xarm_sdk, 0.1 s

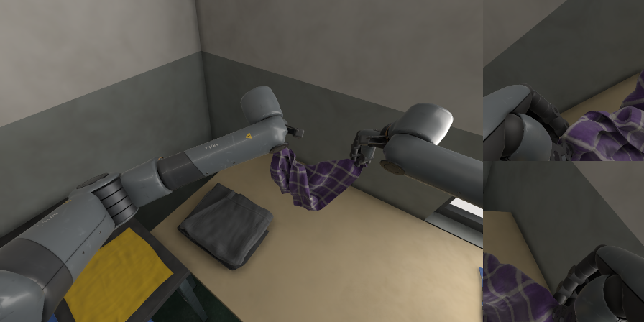R 594 -285 1101, -1 0 -100, 100 -2 -1, 0, tips 17 42 121, 24 57 124, 6 58 125, -13 52 121. L 630 -50 1101, 1 0 -100, -94 34 -1, 0, tips 16 -44 121, 24 -58 124, 6 -56 124, -13 -52 121. Base. Head 5 45. Camera 131 7 1537, 70 6 -71, 9 -100 0
right.set_servo_cartesian([593.7, -285.0, 1100.7, -179.6, 0.2, 89.1])
right.set_gripper_position(0)
right.move_thumb(17.3, 41.9, 121.3)
right.move_index(24.4, 56.9, 124.2)
right.move_middle(5.6, 58.4, 124.5)
right.move_ring(-13.0, 52.1, 120.7)
left.set_servo_cartesian([629.7, -49.7, 1100.8, -179.5, 0.4, -109.9])
left.set_gripper_position(0)
left.move_thumb(15.9, -44.3, 120.5)
left.move_index(24.4, -57.6, 124.5)
left.move_middle(5.6, -56.2, 123.9)
left.move_ring(-13.0, -52.1, 121.0)
base.move(0.0, 0.0, 0.0)
head.move(4.9, 45.0)

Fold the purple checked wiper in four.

right.set_servo_cartesian([573.2, -291.8, 1101.1, -179.4, 0.2, 86.6])
right.move_thumb(19.9, 63.0, 111.3)
right.move_index(23.4, 40.9, 118.2)
right.move_middle(5.6, 49.5, 120.5)
right.move_ring(-13.2, 52.0, 120.7)
left.set_servo_cartesian([613.0, -52.5, 1101.2, -180.0, 0.2, -108.9])
left.move_thumb(20.2, -63.3, 111.5)
left.move_index(23.5, -42.1, 118.1)
left.move_middle(5.6, -49.8, 120.6)
left.move_ring(-13.1, -52.1, 121.0)
base.move(-0.2, 0.0, 0.0)
head.move(5.0, 45.0)
